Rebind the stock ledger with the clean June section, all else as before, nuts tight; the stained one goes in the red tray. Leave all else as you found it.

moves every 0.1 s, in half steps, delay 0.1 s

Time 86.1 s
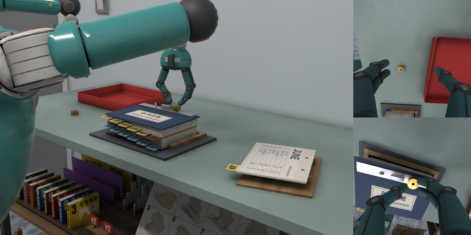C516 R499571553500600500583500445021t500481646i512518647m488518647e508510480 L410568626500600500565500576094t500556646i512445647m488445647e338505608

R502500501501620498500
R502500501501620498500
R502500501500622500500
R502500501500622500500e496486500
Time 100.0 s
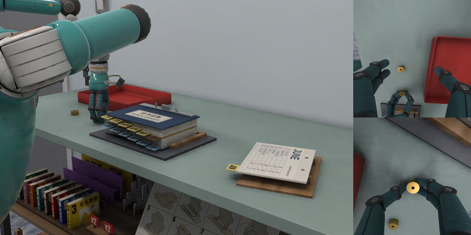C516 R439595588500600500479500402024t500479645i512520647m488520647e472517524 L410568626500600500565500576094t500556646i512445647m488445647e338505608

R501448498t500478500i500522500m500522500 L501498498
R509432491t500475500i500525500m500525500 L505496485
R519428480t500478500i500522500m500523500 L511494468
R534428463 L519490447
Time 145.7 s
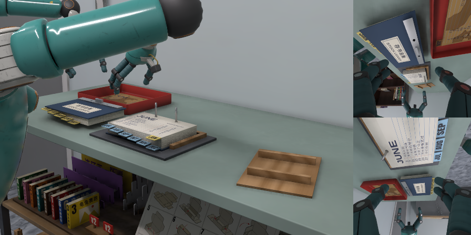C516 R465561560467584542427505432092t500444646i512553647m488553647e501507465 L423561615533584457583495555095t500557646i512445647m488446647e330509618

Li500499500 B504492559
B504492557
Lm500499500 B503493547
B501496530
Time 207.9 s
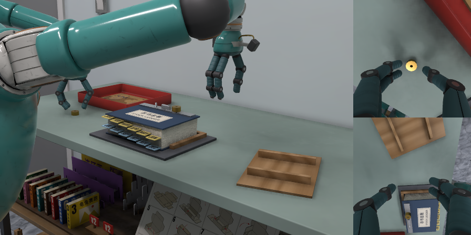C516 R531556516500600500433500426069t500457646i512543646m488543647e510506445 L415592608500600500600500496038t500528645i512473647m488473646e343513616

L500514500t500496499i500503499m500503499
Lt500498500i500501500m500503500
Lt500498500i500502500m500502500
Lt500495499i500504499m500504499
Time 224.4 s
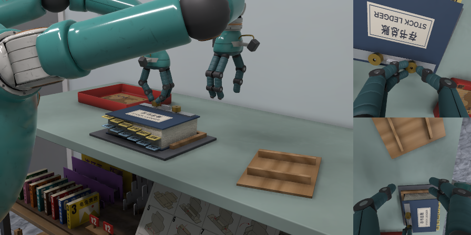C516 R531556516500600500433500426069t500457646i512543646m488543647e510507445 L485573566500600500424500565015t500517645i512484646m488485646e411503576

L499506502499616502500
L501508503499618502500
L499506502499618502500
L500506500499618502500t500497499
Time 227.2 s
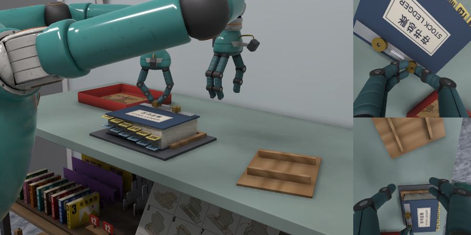C516 R531556516500600500433500426069t500457646i512543646m488543647e510506445 L484573566501600500401501515011t500514644i512485646m488486646e411517583

hold
L498496499
L498488499499492502500t500499500i500502499m500502500
L499488497500452500500t500502501i500499500m500499500
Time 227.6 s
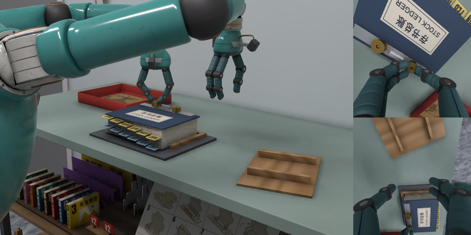C516 R531556516500600500433500426069t500457646i512543646m488543647e510506445 L484572566500600500401500515010t500513644i512486646m488485646e411517582

L499494497500410500500t500505502i500497501m500498501
L500498500501390498500m500497501
L502500501501384498500t500503501e499484497
L503500499500384500500i500499500m500499500
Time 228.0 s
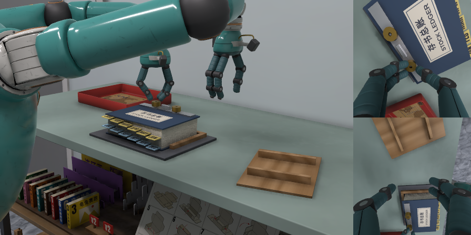C516 R531556516500600500433500425069t500457646i512543646m488543647e510506445 L484571565500600500412500453016t500517645i512484647m488484647e411514582

L501500498500384500500
L501500498500384500500
L503500499503384499500
L502502501503384499500
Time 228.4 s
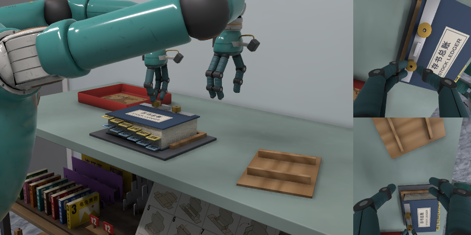C516 R531556516500600500433500426069t500457646i512543646m488543647e510506445 L485571565500600500478500402017t500518645i512483647m488483647e412513581

L503500499501384498500
L502500501501384498500
L502500501500384500500
L502500501500386500500
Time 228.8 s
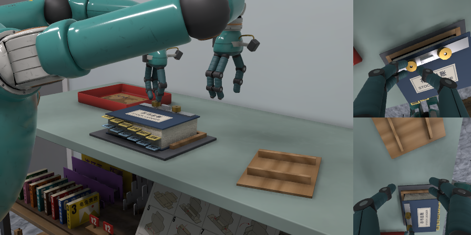C516 R531556516500600500433500425069t500457646i512543646m488543647e510506445 L485571565500600500559500419017t500518646i512483647m488483647e412512580

L502500501501386498500
L499500502501384498500
L499500502501384498500
L499500502500384500500e501484494
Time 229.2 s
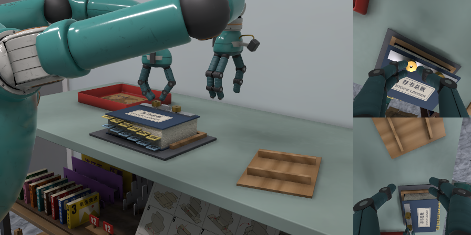C516 R531556516500600500433500425069t500457646i512543646m488543647e510506445 L485571565500600500600500490017t500518646i512483647m488483647e412510580

L499500502500384500500
L499500502501384498500
L499500502503384499500
L499500502500384500500
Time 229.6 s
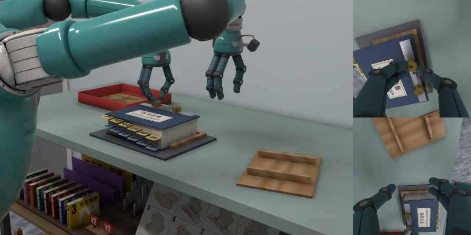C516 R531556516500600500433500426069t500457646i512543646m488543647e510506445 L485571566500600500573500568017t500518646i512483647m488483647e411507579

L499500502500384500500
L499500502500384500500
L498500499501384498500
L498500499501384498500
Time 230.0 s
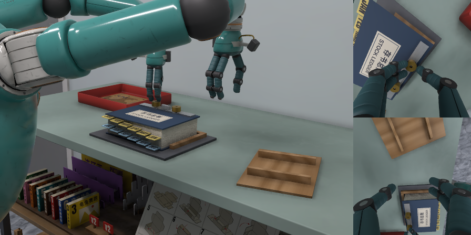C516 R531556516500600500433500426069t500457646i512543646m488543647e510507445 L485571566500600500496500600017t500518646i512483647m488483647e411504577

L498500499500384500500
L498500499500386500500
L498500499500392500500e500478487
L498500499500432500500
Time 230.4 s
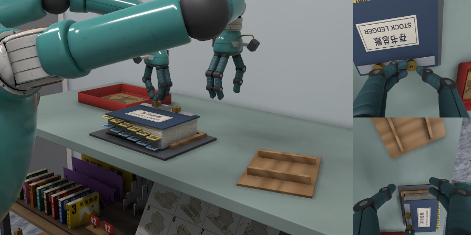C516 R531556516500600500433500426069t500457646i512543646m488543647e510507445 L484571566500600500423500564017t500518646i512483647m488483647e411501576

L500500500500474500500
hold
L500500500
Lt500499500i500501500m500501500
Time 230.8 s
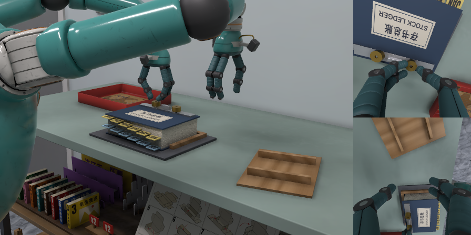C516 R531556516500600500433500425069t500457646i512543646m488543647e510506445 L484571566500600500411500546017t500518646i512483647m488483647e411500575

L500510500t500496499i500503499m500503499
L500518500500508500500t500499500i500501500m500501500
L500516500500548500500t500496499i500504499m500504499
L501508503500590500500t500501500i500500501m500500501
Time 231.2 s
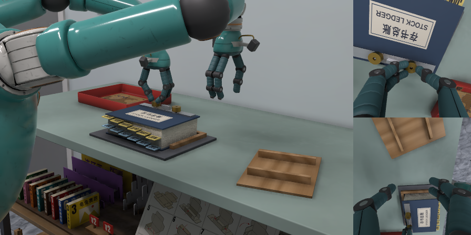C516 R531556516500600500433500425069t500457646i512543646m488543647e510506445 L484573566500600500419500558013t500515645i512485646m488485646e411501576

L501506503500612500500
L501506503499616502500t500501501
L502506501501618503500
L500506500501618503500m500499500
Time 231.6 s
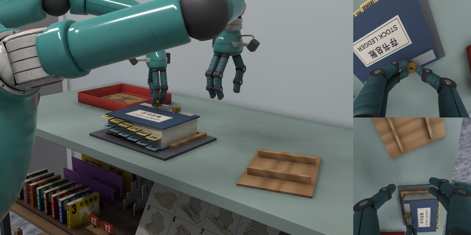C516 R531556516500600500433500426069t500457646i512543646m488543647e510506445 L485573566500600500488500599015t500517646i512484647m488486647e412505577

L500506500499618502500
L500506500499618502500i500502500
L500506500499618502500
L500506500499618502500
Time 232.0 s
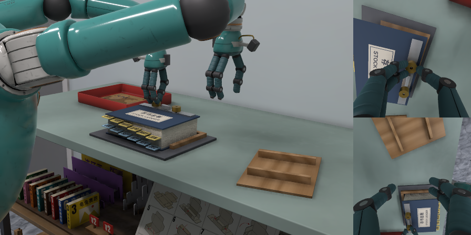C516 R531556516500600500433500425069t500457646i512543646m488543647e510506445 L485573566500600500567500574015t500517646i512484647m488485646e412508579

L500506500500616500500i500502499
L500506500500616500500
L500506500499618502500t500499499m500499501
L501506498499618502500
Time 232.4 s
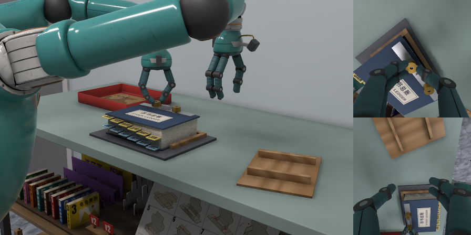C516 R531556516500600500433500425069t500457646i512543646m488543647e510506445 L485573566500600500600500499015t500517646i512484647m488485646e412511580

L500506500499618502500
L498506499500618500500t500498500i500503499
L498506499500618500500
L498506499499618502500
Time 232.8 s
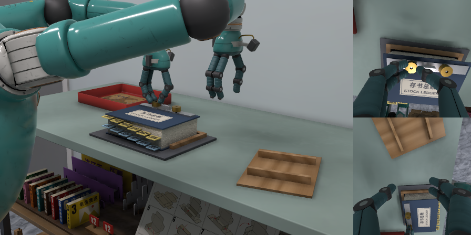C516 R531556516500600500433500425069t500457646i512543646m488543647e510506445 L485573565500600500565500424015t500516646i512484647m488485647e412513581

L498506499499618502500
L498506499499616502500m500499500
L497506501499618502500e499504502
L497506501499618502500i500504499
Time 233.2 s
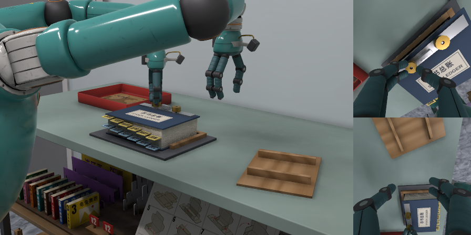C516 R531556516500600500433500426069t500457646i512543646m488543647e510506445 L485573565500600500486500401015t500516646i512484647m488485647e412514581

L499506502499618502500
L499506502499618502500
L499506502499618502500
L499506502499616502500t500498499i500504499
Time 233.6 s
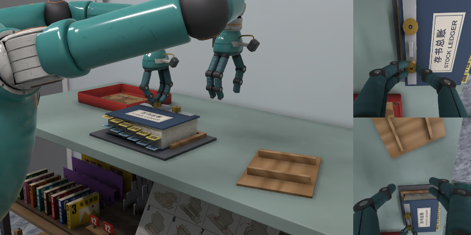C516 R531556516500600500433500425069t500457646i512543646m488543647e510506445 L484573565500600500416500446015t500516646i512484647m488485646e412516582

L499506502499616502500
L499506502499610502500
L500506500499572502500
hold
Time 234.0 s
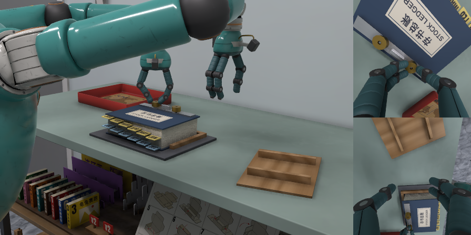C516 R531556516500600500433500425069t500457646i512543646m488543647e510506445 L484574566500600500401500513015t500516645i512484647m488485646e411517582

L498506499500506500500i500505499
hold
Lm500500501
L500504500t500500499i500503499m500498501
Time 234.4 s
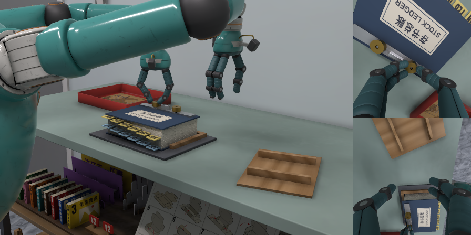C516 R531556516500600500433500425069t500457646i512543646m488543647e510506445 L484574566500600501401500516014t500516645i512485647m488485647e411517582

L500494500
L498486499499492502500i500502499
L498488499500452500500t500501500
L501494498501410498500t500501501i500499500
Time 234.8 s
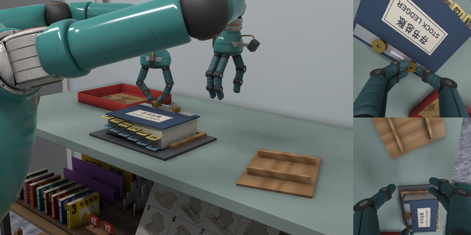C516 R531556516500600500433500425069t500457646i512543646m488543647e510506445 L484572566500600500400500502015t500516645i512486646m488483647e411516582

L501500498501390498500t500501501i500497500m500500499
L501500498500386500500i500497501
L501500498500384500500
L501500498501384498500e499486497
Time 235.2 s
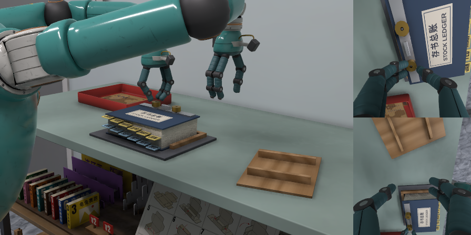C516 R531556516500600500433500426069t500457646i512543646m488543647e510506445 L484571565500600500431500428017t500518645i512484647m488483646e412515581

L503500499501384498500
L502500501501384498500
L502502501500384500500
L502500501500384500500
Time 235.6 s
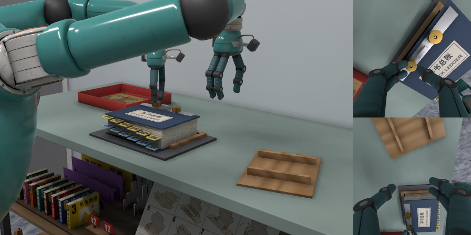C516 R531556516500600500433500426069t500457646i512543646m488543647e510506445 L485572565500600500509500400017t500518645i512483647m488483646e412513581

L502500501501384498500
L502500501503384499500
L502500501500384500500
L502500501500384500500
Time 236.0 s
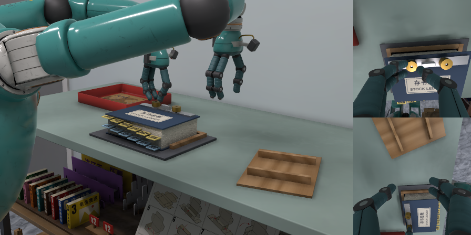C516 R531556516500600500433500426069t500457646i512543646m488543647e510506445 L485571565500600500581500441017t500518645i512483647m488483646e412511580

L501500503501384498500e500484496
L499500502501384498500
L499500502501384498500
L499500502500384500500
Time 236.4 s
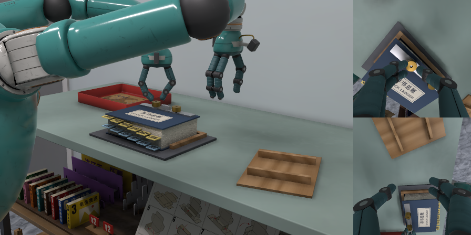C516 R531556516500600500433500426069t500457646i512543646m488543647e510506445 L485572566500600500597500522017t500518645i512483647m488483646e412508579

L499500502500384500500
L499500502502384501500
L499500502501386498500
L497500501501386498500
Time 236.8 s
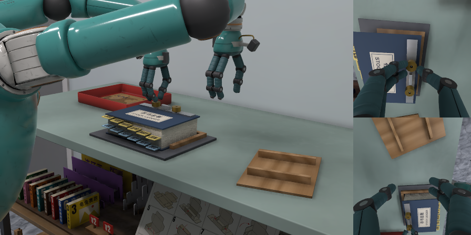C516 R531556516500600500433500426069t500457646i512543646m488543647e510506445 L485571566500600500548500588017t500518645i512483647m488483646e412506578

L497500501500384500500
L498500499500384500500
L498500499501384498500e500480491
L498500499501384498500
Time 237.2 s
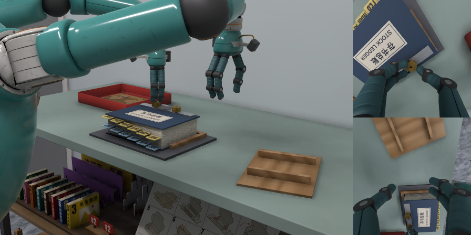C516 R531556516500600500433500426069t500457646i512543646m488543647e510506445 L484572566500600500466500594017t500518645i512483647m488483646e411503577

L498498499500384500500
L498502499500392500500
L500500500500432500500
L500500500500474500500
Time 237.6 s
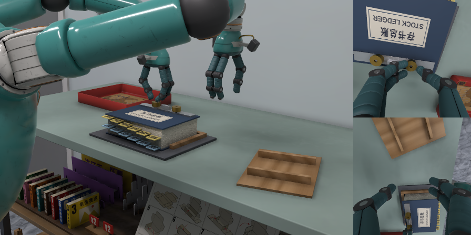C516 R531556516500600500433500425069t500457646i512543646m488543647e510506445 L484572566500600500413500548017t500518645i512483647m488483646e411500575

L500500500
hold
L500502500i500501500
L500510500t500496499i500504499m500502500
L500518500500508500500t500499500i500502500
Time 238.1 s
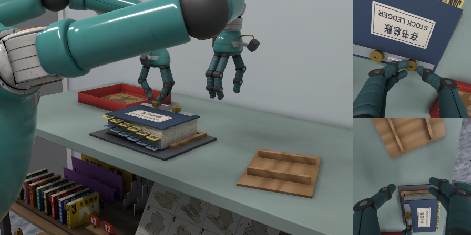C516 R531556516500600500433500425069t500457646i512543646m488543647e510506445 L484572566500600500411500546017t500517645i512484647m488483646e411501575

L500516500500548500500t500496499i500504499m500503499
L500508500500590500500t500501500i500499500m500501500
L499508502499612502500i500499501
L501508503501618503500
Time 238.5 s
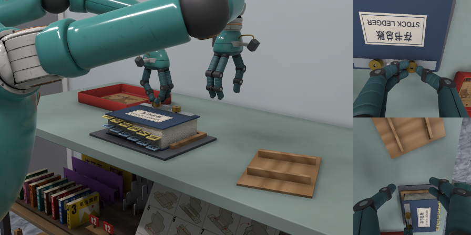C516 R531556516500600500433500426069t500457646i512543646m488543647e510506445 L485573566501600500439500579013t500516645i512486646m488485646e411503577

L503506504499618502500
L502506501499616502500t500496499i500504499m500502500
L500506500500616500500t500495499i500505498
L500506500500618500500
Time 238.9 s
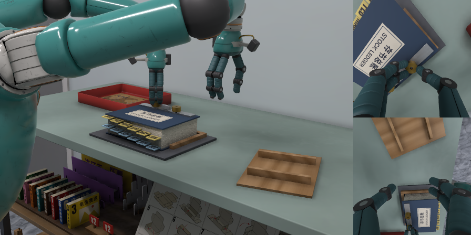C516 R531556516500600500433500426069t500457646i512543646m488543647e510506445 L485574566500600500519500598014t500516645i512484647m488486646e412507578

L500506500499618502500
L502506501501618503500
L501506498502618501500m500502499
L501506498500618500500
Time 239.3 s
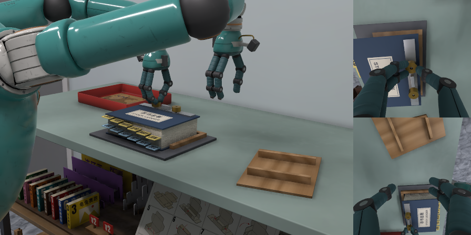C516 R531556516500600500433500426069t500457646i512543646m488543647e510506445 L485574566500600500587500550013t500516645i512485646m488486646e412510579

L500506500499618502500
L500506500499618502500m500501500
L501506498499616502500
L498506499499616502500m500502500e499502502
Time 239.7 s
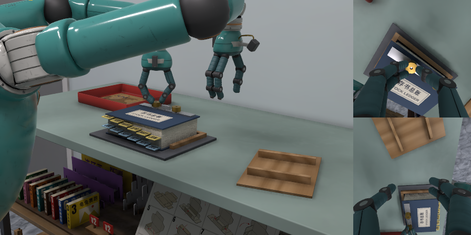C516 R531556516500600500433500425069t500457646i512543646m488543647e510506445 L485574565500600500595500467013t500516645i512485646m488486646e412512580

L498506499499618502500
L498506499499618502500
L498506499499618502500
L498506499500618500500t500497499
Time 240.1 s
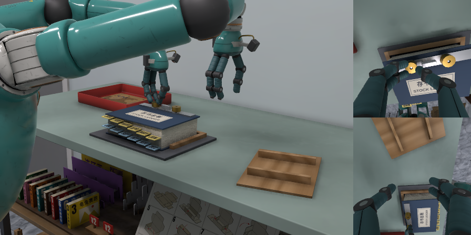C516 R531556516500600500433500426069t500457646i512543646m488543647e510506445 L485574565500600500538500408013t500515645i512485646m488486646e412513580

L498506499500618500500m500501500
L498506499499618502500
L499506502499618502500t500498499
L499506502499616502500
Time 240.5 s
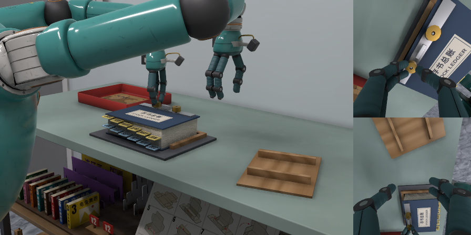C516 R531556516500600500433500426069t500457646i512543646m488543647e510506445 L484574565500600501455501411013t500515645i512485646m488486646e411515582

L499506502499616502500
L500506500499618502500t500496498m500502499
L500506500499618502500
L499506502499610502500t500496499
